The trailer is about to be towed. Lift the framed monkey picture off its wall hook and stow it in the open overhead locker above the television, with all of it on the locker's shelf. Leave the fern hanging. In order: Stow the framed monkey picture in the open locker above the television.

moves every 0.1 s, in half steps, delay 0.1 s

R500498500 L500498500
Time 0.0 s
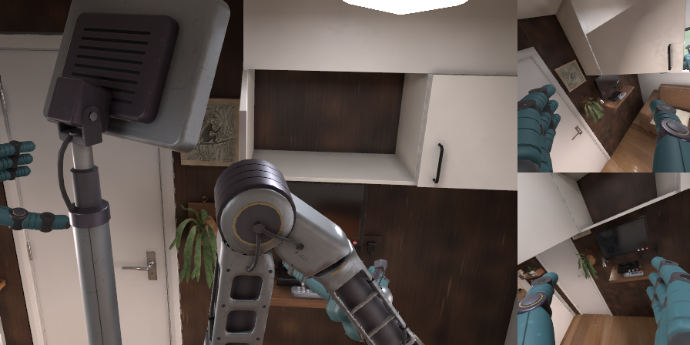C520 R555662507477512597592535517202t500381732i537616735m500616735r463616735e504567405 L380600496570517569561536429202t500620732i537383734m500383734r463383734e361611336

Lt500502499i500498499m500498499r500498499
Lt500511493i500489494m500489494r500489494
Lt500521485i500481489m500481489r500481489
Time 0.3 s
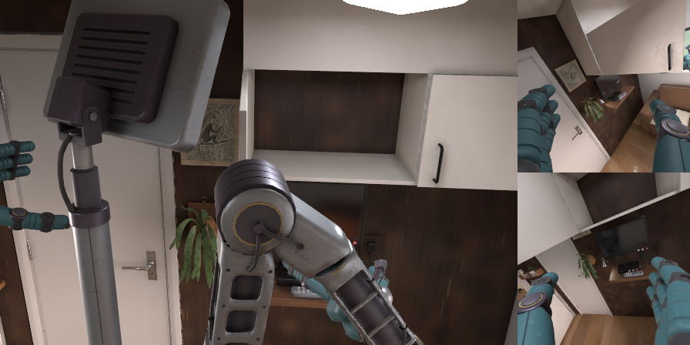C520 R555662507477512597592535517202t500381732i537616735m500616735r463616735e504567405 L380600496570517569561536429202t500620731i537382734m500382734r463382734e361611336

Lt500525481i500482489m500482489r500482489
Lt500523483i500482488m500482488r500482488
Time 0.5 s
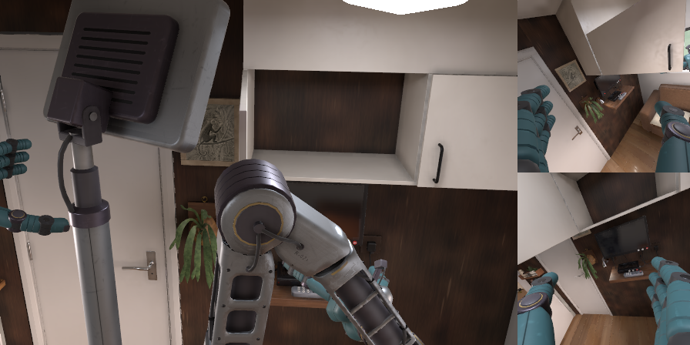C520 R555662507477512597592535517202t500381732i537616735m500616735r463616735e504567405 L380600496570517569561536429202t500636720i537367725m500367725r463367725e361611336

Lt500513490i500485490m500485490r500485490
Lt500507494
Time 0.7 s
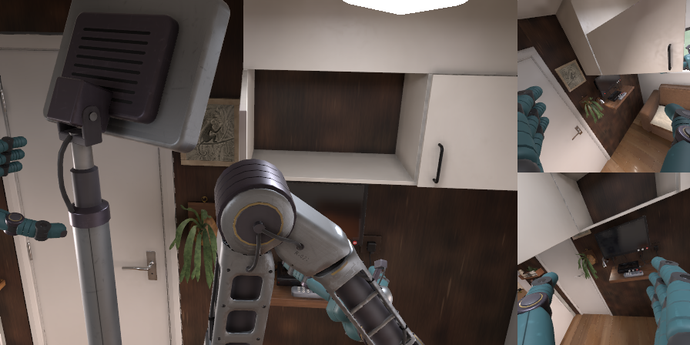C520 R555662507477512597592535517202t500381732i537616735m500616735r463616735e504567405 L380600496570517569561536429202t500646713i537360720m500360720r463360720e361611336

Lt500502497i500495496m500495496r500495496
Lt500497502
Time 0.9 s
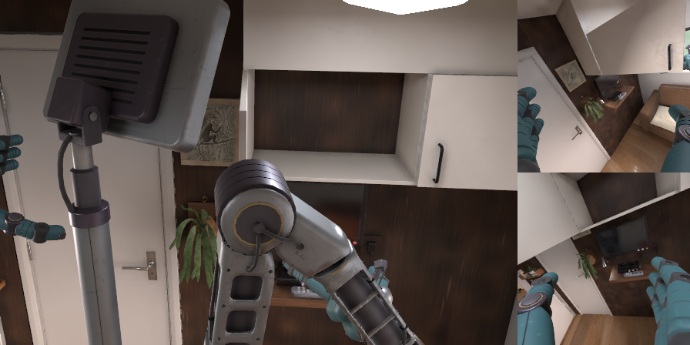C520 R555662507477512597592535517202t500381732i537616735m500616735r463616735e504567405 L380600496570517569561536429202t500649709i537353716m500353716r463353716e361611336

R496498509501496497500t500506500i500494500m500494500r500494500 L504498510500498500500t500494506i500505502m500505502r500505502
R494498525501492490500t500511500i500489500m500489500r500489500 L511500526500496500500t500495505i500506502m500506502r500506502
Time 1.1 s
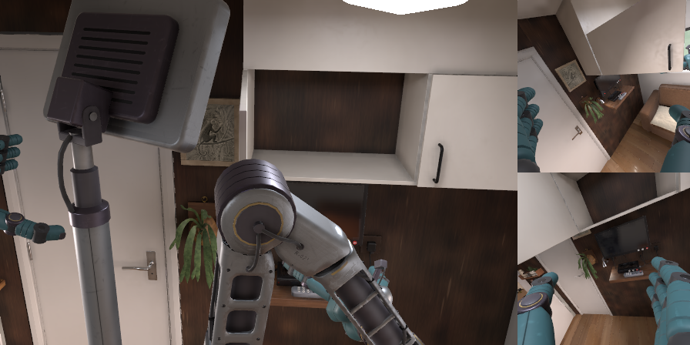C520 R555662507477512596592535518202t500382732i537615735m500615735r463615735e505567405 L380600497570517570561536430202t500647711i537354716m500354716r463354716e361611336

R490500549503486482500t500511500i500489500m500489500r500489500 L525504551499494498500t500495505i500506502m500506502r500506502
R489500568504480476500t500509499i500489499m500489499r500489499 L536506576497490499500t500496504i500505503m500505503r500505503
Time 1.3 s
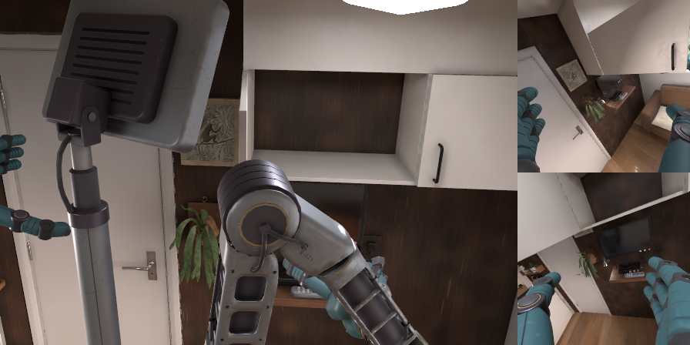C520 R554662512473513595593529523186t500391732i537606735m500606735r463606735e508568405 L382600501569517571563536431202t500644714i537358717m500358717r463358717e361609338

R486500580505476473500t500507499i500489499m500489499r500489499 L543508596497486499500t500497502i500501500m500501500r500501500
R484500581506476472500t500506500i500489500m500489500r500489500 L549508604497484499500t500493504i500503502m500503502r500503502
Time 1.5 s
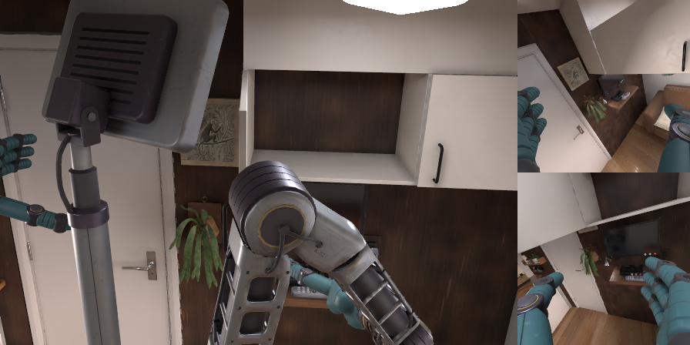C520 R552663520465514593593519532175t500395732i537598734m500598734r463598734e514568407 L387601511566518573565535433202t500642716i537360719m500360719r463360719e361604342

R483500579509476473500t500507500i500488500m500488500r500488500 L548510602498480497500t500499500i500501501m500501501r500501501
R481500578509476473500t500508500i500487500m500487500r500487500 L547508601497478495500i500501501m500501501r500501501
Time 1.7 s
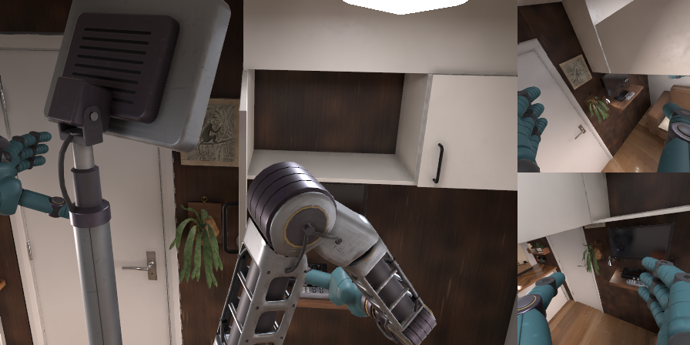C520 R550663529457516589590509542164t500399732i537592735m500592735r463592735e522570409 L392603523562519576569533436202t500639718i537361719m500361719r463361719e361599348

R480500577509476473500t500508500i500488500m500488500r500488500 L546506599497476495500t500502499
R479500575510476475500t500509499i500488500m500488500r500488500 L547506601495474496500
